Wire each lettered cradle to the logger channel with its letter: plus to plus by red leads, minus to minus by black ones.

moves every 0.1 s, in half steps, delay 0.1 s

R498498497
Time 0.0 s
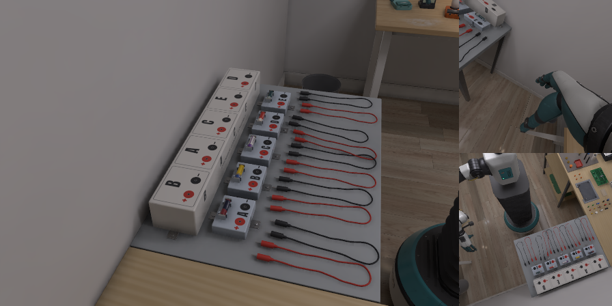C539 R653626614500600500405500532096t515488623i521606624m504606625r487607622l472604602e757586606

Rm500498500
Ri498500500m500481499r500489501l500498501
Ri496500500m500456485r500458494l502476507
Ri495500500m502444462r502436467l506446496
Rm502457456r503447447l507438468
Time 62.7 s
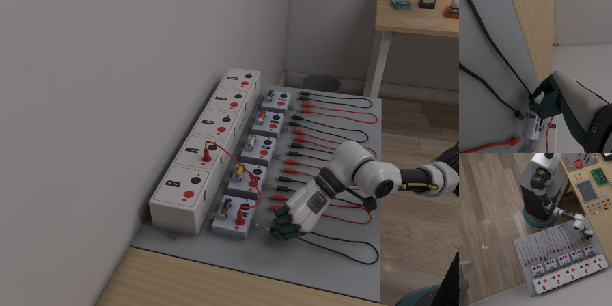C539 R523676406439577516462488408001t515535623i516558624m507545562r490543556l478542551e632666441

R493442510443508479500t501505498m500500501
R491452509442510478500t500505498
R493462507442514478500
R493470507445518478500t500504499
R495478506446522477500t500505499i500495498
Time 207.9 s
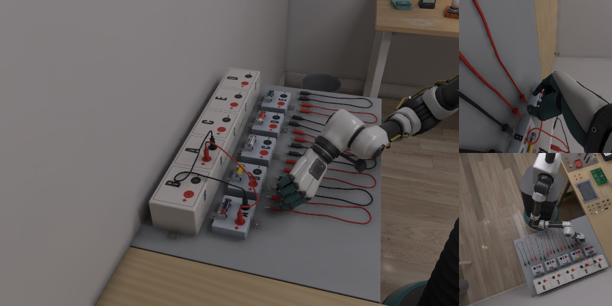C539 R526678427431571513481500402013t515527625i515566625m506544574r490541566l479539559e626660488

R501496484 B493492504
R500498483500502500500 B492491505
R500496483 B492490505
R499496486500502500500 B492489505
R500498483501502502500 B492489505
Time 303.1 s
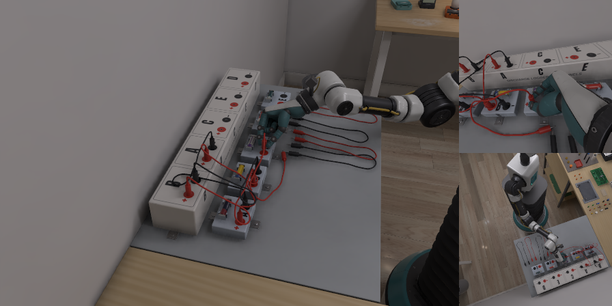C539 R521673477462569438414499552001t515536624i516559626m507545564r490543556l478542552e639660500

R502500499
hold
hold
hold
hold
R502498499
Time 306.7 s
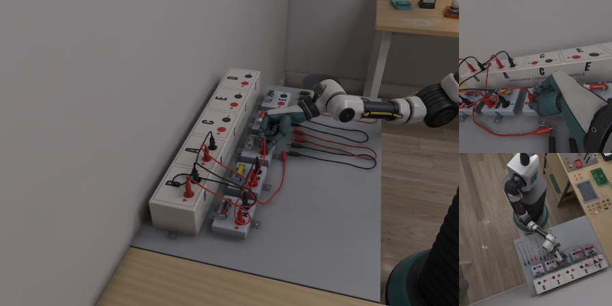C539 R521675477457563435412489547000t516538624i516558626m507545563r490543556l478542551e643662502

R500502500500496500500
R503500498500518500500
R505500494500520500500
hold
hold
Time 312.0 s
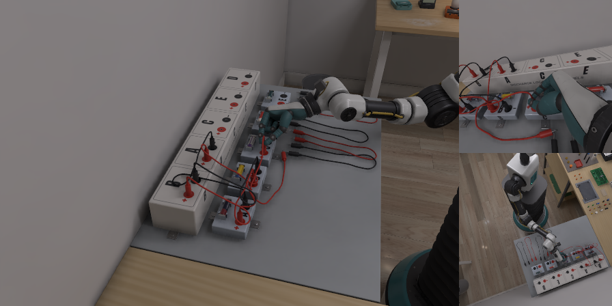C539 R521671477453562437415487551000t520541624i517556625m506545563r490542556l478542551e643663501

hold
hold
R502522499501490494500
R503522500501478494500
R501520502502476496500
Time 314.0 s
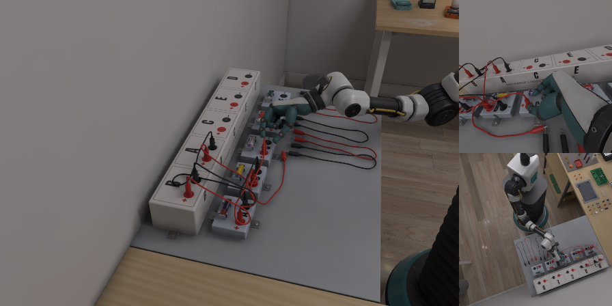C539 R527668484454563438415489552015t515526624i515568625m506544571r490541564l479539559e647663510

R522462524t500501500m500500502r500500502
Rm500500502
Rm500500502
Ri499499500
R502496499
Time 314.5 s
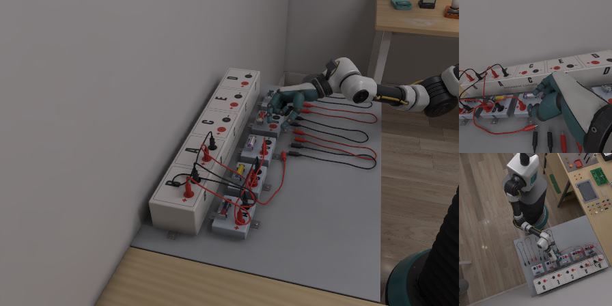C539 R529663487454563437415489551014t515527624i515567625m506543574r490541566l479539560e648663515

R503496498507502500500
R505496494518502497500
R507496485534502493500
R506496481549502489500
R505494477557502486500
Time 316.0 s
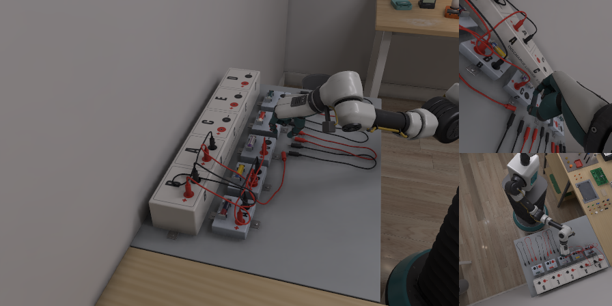C539 R533667478494590544402486514013t515527624i515567625m507543574r490541566l479539560e633652470

R506530478553484474500
R506534484544486478500
R506538488529490486500
R504532495515494494500
R503522498506498498500
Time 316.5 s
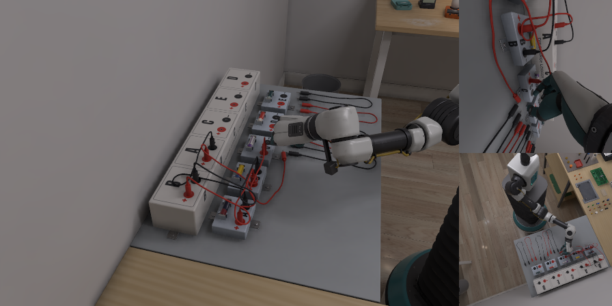C539 R534676476501571571400500501013t515527624i515567625m507543574r490541566l479539560e633649465

R502510499
hold
R502498499
hold
hold
R505506489t500503500i500497500
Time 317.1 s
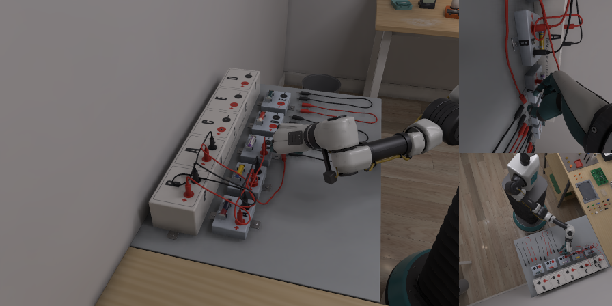C539 R534678476501570571400500501013t515527624i515567625m507543574r490541566l479539560e633649465

R503518480t500508499i501494499l500500499
R503522480t500503500i500497500l500499500
R502518486t501509498i502491498m500500499r500500499l500500499
R503516493t500499500i500502500m500500501r500500501l500500501
R503516498t501510497i501491497m500500499r500500499l500501499
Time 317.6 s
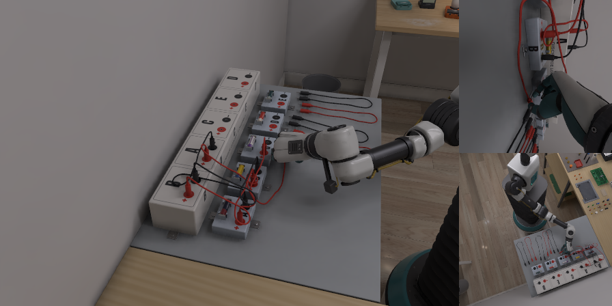C539 R534684472501570571400500501003t515534623i516560624m507543574r490541566l478539559e633648463

Rt500495501i499504501m500500501r500500501l500500501
hold
Rt500492502i499507502
Rt500494502i499505502
hold
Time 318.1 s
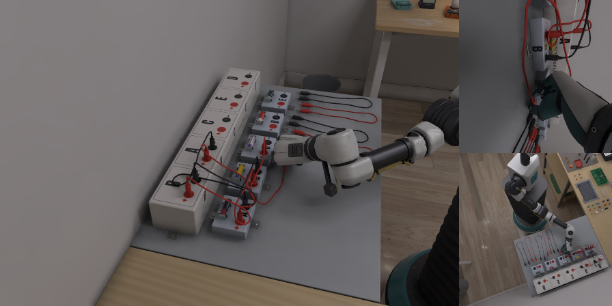C539 R534684472501570571400500501010t514529625i515564626m507544574r490541566l478539560e633648463

Rt500505500i500497500
Rt501508500i501494500
hold
Rt501506500i501493500
Rt500506499i501492499
Rt500506499i501492499
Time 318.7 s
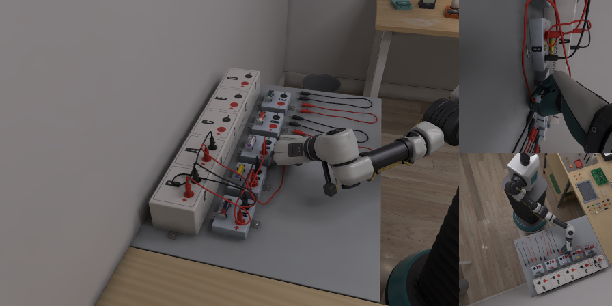C539 R534684472501570571400500501000t515537625i516559626m507544574r490541566l478539560e633648463

Ri501493499
Rt501505498i502492497m500500499r500500499l501500499
Rt502512496i503485495m500500497r500500497l501500497
Rt502516494i503482493
R505502494m500500497r500500497l501500497
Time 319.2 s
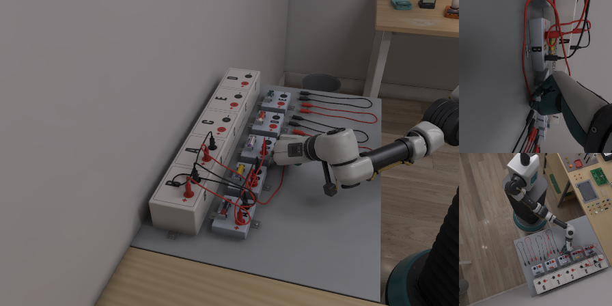C539 R534684472501570571400499501000t515540624i516555626m507544572r490540564l479539558e633648463

R508500484m500500497r500500497l501500497
R511500477m500500497
R511498475m500500497r500500497l500500498
R511498475m500500497r500500497l500500498
R511498475
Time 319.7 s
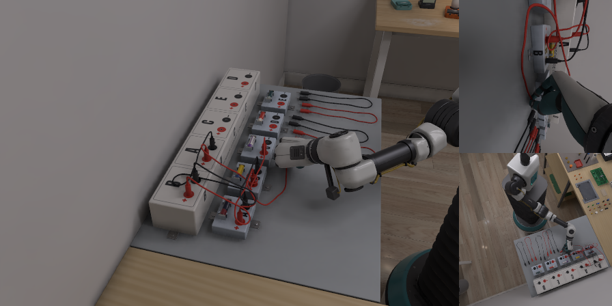C539 R535684467501570571400500501000t515540624i516555626m507544568r491540560l479539554e634648461

R512498476m500500497r499501497l500501498
R511498477
R509496481t502513496i503485495m500500497
R506496488t502515495i503484494m500501498r500501499l500501499
Rt502513496i503485495m500501498
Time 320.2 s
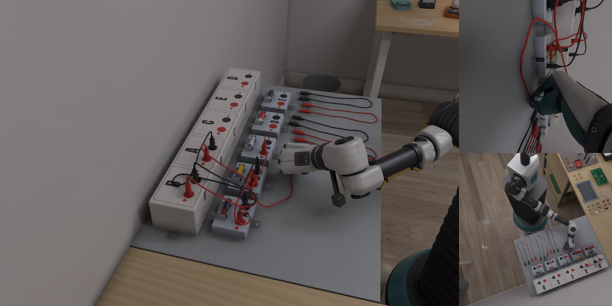C539 R537684463501570571400500501000t515540624i516555626m507544564r490541557l479540552e635647458

Rt502512496i502487495r500501499l500501499
Rt502513495i502485494r500501499l500501499
Rt502514495
Rt501508497i501491496m500500502r500500501l500500501
Rt501496499i500503499m500500505r500499503l501499503
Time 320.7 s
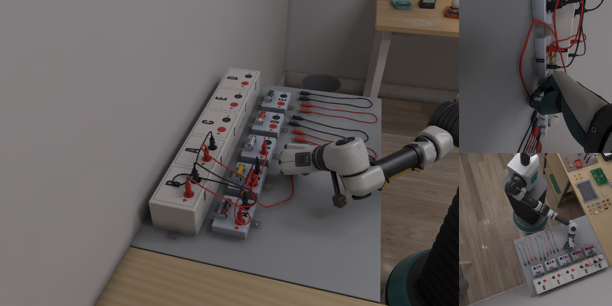C539 R537684463501570571400500501000t515540624i517555626m507545563r490542556l478542551e635647458

Rt500488500i498511499m500498508r500498508l501497506
Rt500487500i498512500m500499508r500499505l501498507
Rt500489500i498512500
Rt500496500i499505500r500500502
Ri500501500m499500502
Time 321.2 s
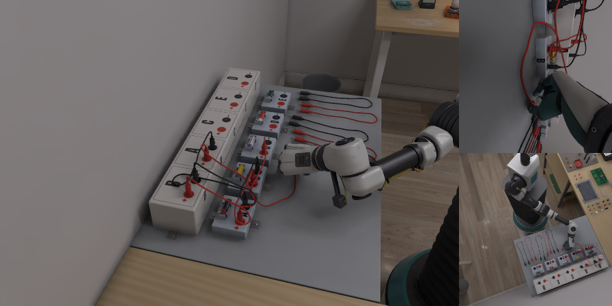C539 R537684463501571571400500501014t515526624i515568625m507544573r490541563l479539559e635647458

Ri500499500r500500502l500500501
R502492499r500500502
R501486502i500499500
R501474509
R503468518
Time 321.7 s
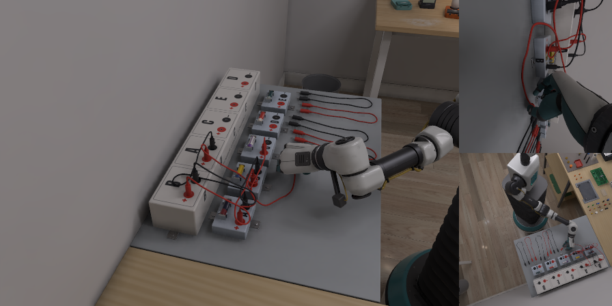C539 R537682463501571571400500501013t515527624i515567625m506543574r490540566l479539560e635647458

R501470522
R501476522
R501484512
R502492503
hold
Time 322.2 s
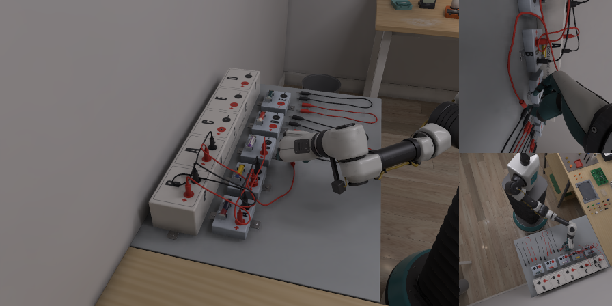C539 R537678468501571571400500501013t515527624i515567625m506543574r490540566l479539560e635649460

hold
R510506510500494500500
R516518518498490501500
R518526519500490500500
R513520511
R505518504500498500500
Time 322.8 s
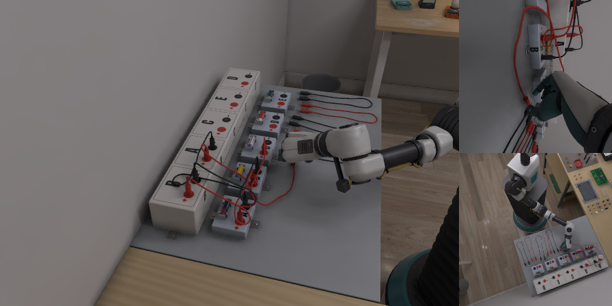C539 R539682471497571571400500495013t515527624i515567625m506543574r490540566l479539560e640654463

R503516500
hold
hold
R502502499t501505500i500495500
hold
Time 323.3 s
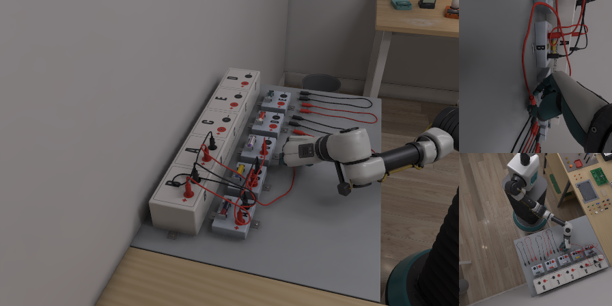C539 R539685471496571570400500495013t514527624i515567625m506543574r490540566l479539560e640654463

Ri501495500
Rt501504500i501493500
Rt501504500
R506504501t501504500i501492499
Rt500504500i501490499
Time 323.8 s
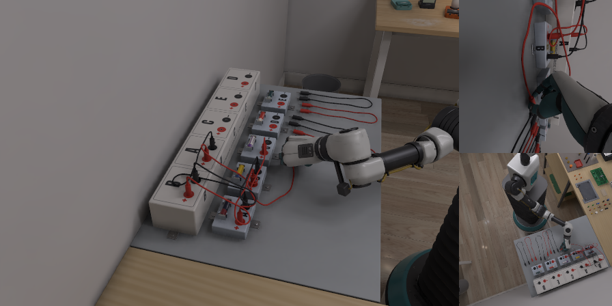C539 R539684471496571571400499495004t515534624i515562626m506543574r490540566l479539560e640654463

Rt500504500
Rt500505500i501491499
Rt501504498i502492497
Rt502510496i503485494m500500497r500500498l500500498
Rt502516494i504480492r500500497l501500497
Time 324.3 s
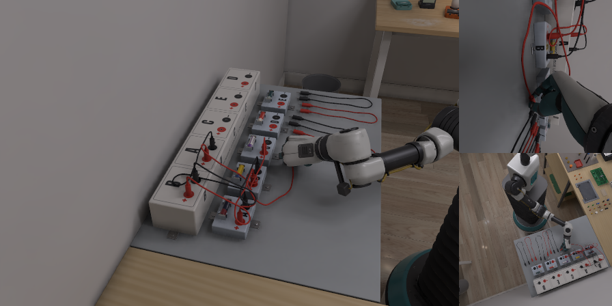C539 R539684471496571571400499495001t515536624i516559626m506544574r490540565l479539559e640654463

Rt502517494i504480492
Rm501500497r500500497l501501497
Rm501500497r500500497
Rm500500497l500500498
Rm500500497r500500497l500500498
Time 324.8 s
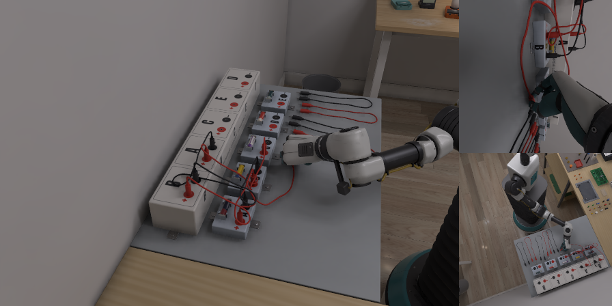C539 R539684471496570571400499495000t515537624i518558626m506544568r490540560l479540555e640654464

R506504495
R506496495m500500497r500501497l500501498
R503478498496500498500
R498454501493500500500t503516494m500500497l500501498
R490428507485500506500t502511496i499486495r499501499
R482412513476500508500t502507498i498490497m500501498r499501499
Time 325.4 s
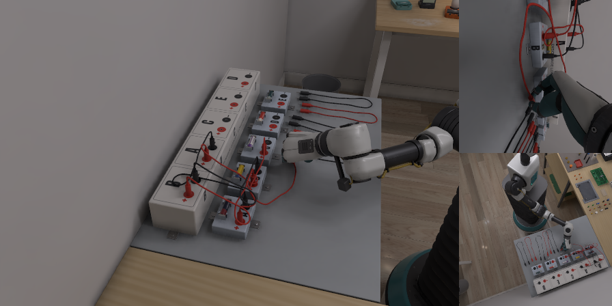C539 R538676471495574567400498495000t515536624i519558626m506544564r490541557l478541552e639654463

R470400519465502510500l500501499
R460396524456504514500t502508498i500491497r500501499
R454406525450506516500i501491497r500501500
R452424529446508517500
R451444531441510518500
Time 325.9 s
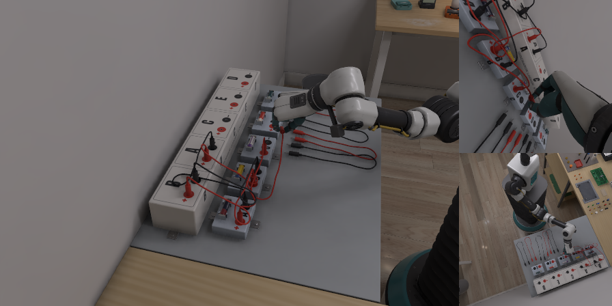C539 R527654477487593534401485503001t516535624i516558626m506545563r490542556l478542551e628647472

R449464532440510516500
R448480530439512514500
R448490530441514513500t501511497i502490497
R449496529441518513500t501512496i502488496
R448502530441518510500t501514495i502486495r500501499
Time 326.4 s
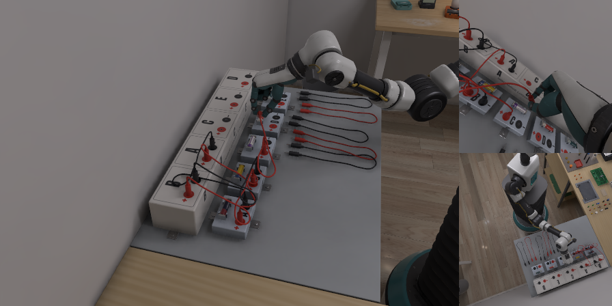C539 R512650483475596484405480525001t516535624i516558626m506545563r490543557l478542551e620643489

R449506532441520508500t501515494i502484494
R451510531443520506500t501517494i503483493
R450514526445520505500i503482493
R450518519448520503500
R455516503458516500500
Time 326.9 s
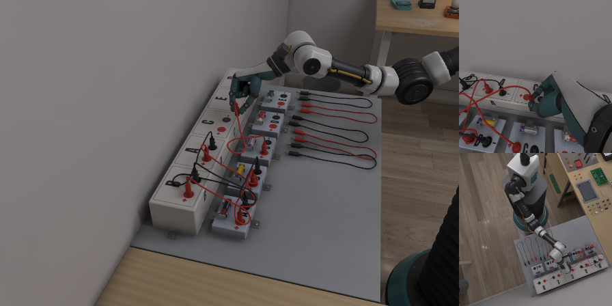C539 R499653488466578448412492546000t516536624i516557626m506545563r490543556l478542551e616636498

R468512486478508501500
R479506478491504501500
R489502481498502501500t501515495i503485495
R496498488t501510497i502490497
Rt500508498i501492498
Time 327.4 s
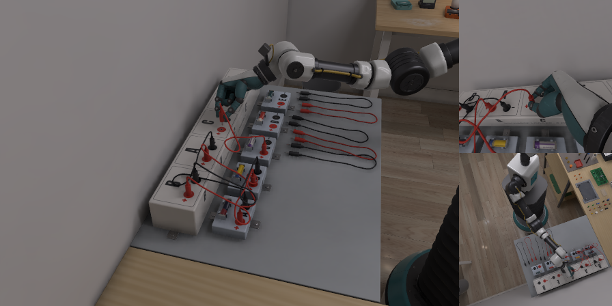C539 R492655485462569439415500552000t516536624i516558626m506545563r490543556l478542551e612630495

R503496498i501491497
hold
Rr500500501
hold
hold
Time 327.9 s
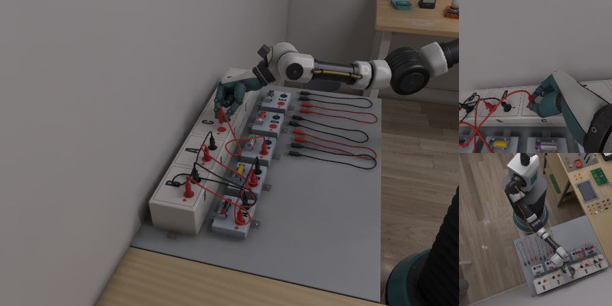C539 R492655485462570439415499552001t515535625i516558626m506545563r490543557l478542551e612630495

hold
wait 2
R504502499497500500500
R506508501
R506510501497500500500
R504506499
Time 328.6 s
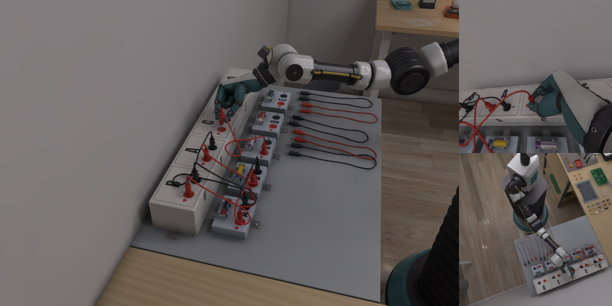C539 R492657485463569438415501552001t515535625i516558626m506545563r490543557l478542551e612630495

R504504499
R504502499
hold
hold
hold
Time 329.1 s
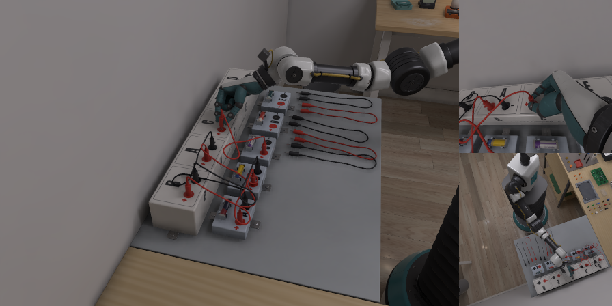C539 R492659485463569437415501552001t515535625i516557626m506545563r490543557l478542551e612630495

R505498496502514499500t501511497i501490497m500500501
R508500494502530496500t501512496i501489496r500500499
R509502491502538496500t502514495i502488495m500501500
R508502494500540497500t502516494i503485494
R508502494502540499500t502518493i503482493m500500499
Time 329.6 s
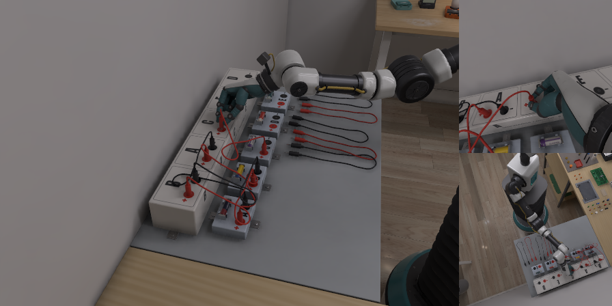C539 R492659485451570449429502571001t516536624i516558626m506545563r490543556l478542551e615634489

R508502494500534500500t501519492i503480492
R505502496500508500500t502521492i504478491
R501502502500480500500t503523490i505475489
R499502506500464500500t503523490
R499502506500460500500
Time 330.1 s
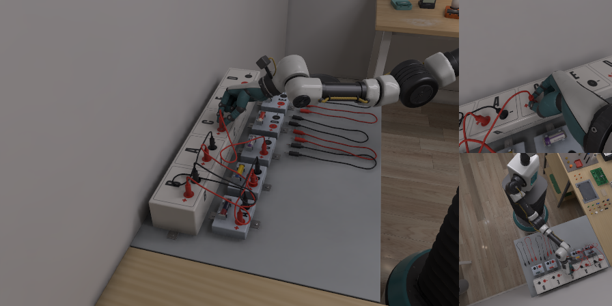C539 R492659485450570449430501571000t516537624i516558626m506545563r490543556l478542551e615635489

R498502501500460497500t502523490
R498500501502462499500
R500496500500476500500
hold
R504496499500498500500t501520492i504479491
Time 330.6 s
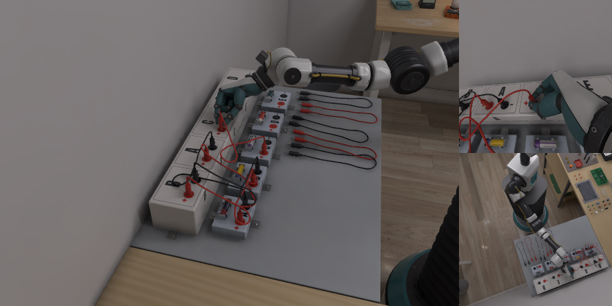C539 R492660485464570438414502552000t516537624i516558626m506545563r490543556l478542551e611629494

Rt501522491i504477490
Rt502523490i505476489
Rt501516494i503482493
Rt501510497i501488496
hold
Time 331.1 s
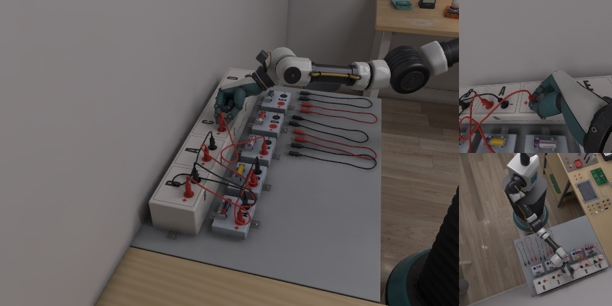C539 R492660485464570438414502551001t516536624i516558626m506545563r490543556l478542551e611629494

Rt500506498i500493498
R506498498t500501500i500499500
Rt500499500i500502500
Rt500497500i500504500
R503494498t500493499i499507499m500500502r500499502l500499501
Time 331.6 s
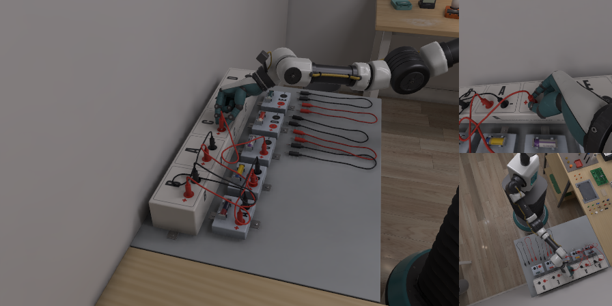C539 R492660485465570438414502551004t515533624i516561626m506545563r490543556l478542551e612629494

R503488498t500492500i499507499m500499505r500498503l500498504
R502480496t500495500i499504499m500499504r500498507l501497504
R502468496t500499501m500499507r500500504l501499505
R502466496m500500504r500499503
R502478496m500501504r500500502l500500503
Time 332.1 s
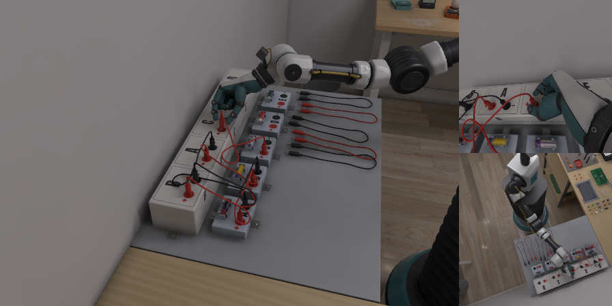C539 R492656485464570438414502551012t515528625i515566625m507543570r490541562l479540557e611629494

Rm500500502
Rm500500502r500500502l500500502
Rm500500502r500500502
Rt499506500i500497501m500500503r500499502l501500502
hold
Rt500506499i501495500
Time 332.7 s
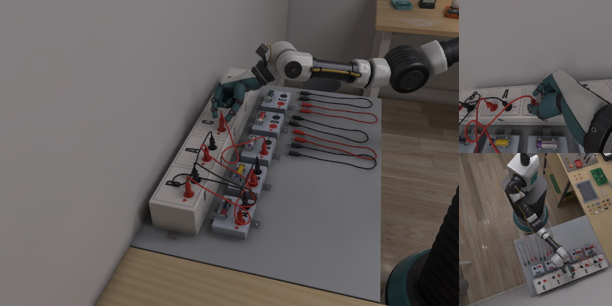C539 R492655485464570438414502551006t515533625i515564626m507543574r490540566l479539560e611628494

R504496499t500506500i501493500
Rt500505500i501493500
Ri500494500
Rt500501500i501493500
Rt500504498i501495498
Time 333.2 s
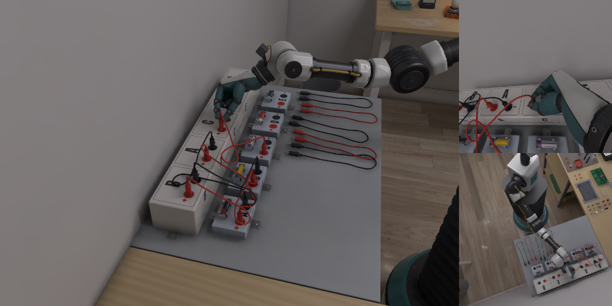C539 R492655485464570438414502551000t515537625i516556627m507543574r490540566l479539560e611628494

Rt501509497i502492497m500500498r500500498l500500498
Rt501512497i501492497m500500497r500500497
Rt501512497i501489497l500500497
Rt501512496i502488496m500500497r500500497
Rt501513496i502486495m500500497r500500497l500500498
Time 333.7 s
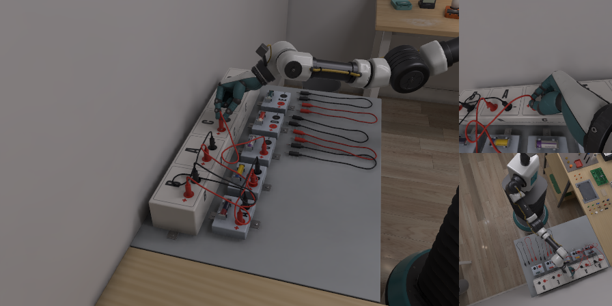C539 R492655485464570438414502551000t515539625i516556626m507544571r490540563l479539557e611628494

Rt501514495i502485494m500500497l501500498
Rt501515495i502484494m500500497r500500497l501501498
R504500499t502516494m500500497l501501498
R504504499
R504512499500508500500t502518494i503483493m500500497r500501498l500500498
R506518498500514500500t502520493i504480492m500500497l500500498
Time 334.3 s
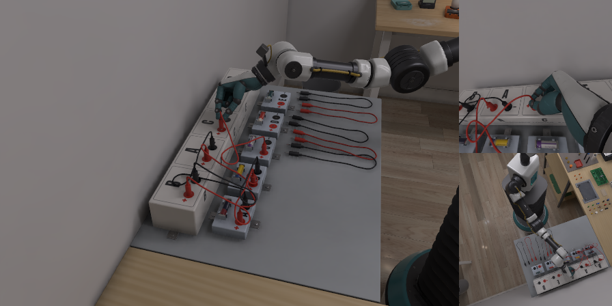C539 R492656485463570439415501553000t516539625i516555626m507544566r491540559l479540554e611629494

R509522496499522498500t502521492i504479491
R509526496500522497500t501522491i504478490m500501498r499501499l500501499
R505526496500500497500t501523490i504477490m500501500
R500520500500476497500t501524489i504476489r499502500
R500518500500474497500t501525489i504475488r500501500
